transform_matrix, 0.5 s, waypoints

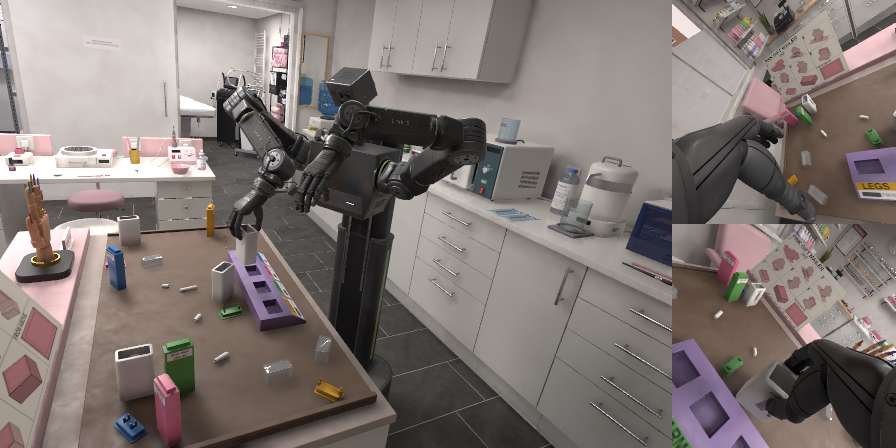R 525 -12 1036, 0 -1 -100, 97 -25 0, 31, tips 13 18 104, 17 61 105, 3 61 105, -11 61 102, -23 60 92. L 533 200 1184, 0 0 -100, -100 0 0, 81, tips 13 10 103, 18 -89 104, 3 -90 105, -11 -90 102, -24 -88 86. Base. Camera 1205 694 1452, -79 -50 -35, -57 82 10
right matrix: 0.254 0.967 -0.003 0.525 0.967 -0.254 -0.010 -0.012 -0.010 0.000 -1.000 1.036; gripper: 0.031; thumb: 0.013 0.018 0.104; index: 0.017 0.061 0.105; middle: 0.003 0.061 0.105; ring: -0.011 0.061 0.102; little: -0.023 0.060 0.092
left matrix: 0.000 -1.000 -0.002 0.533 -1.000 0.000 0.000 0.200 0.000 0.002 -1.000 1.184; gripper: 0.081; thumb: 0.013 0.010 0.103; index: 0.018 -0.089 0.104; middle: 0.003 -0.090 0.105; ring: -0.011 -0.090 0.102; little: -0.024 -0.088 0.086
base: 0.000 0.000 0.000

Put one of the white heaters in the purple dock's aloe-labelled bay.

right matrix: 0.448 0.894 -0.001 0.505 0.894 -0.448 -0.008 0.031 -0.008 0.003 -1.000 0.973; gripper: 0.016; thumb: 0.011 0.036 0.099; index: 0.018 0.051 0.103; middle: 0.003 0.057 0.103; ring: -0.010 0.060 0.102; little: -0.023 0.061 0.092
left matrix: 0.000 -1.000 -0.001 0.533 -1.000 0.000 0.000 0.200 0.000 0.001 -1.000 1.184
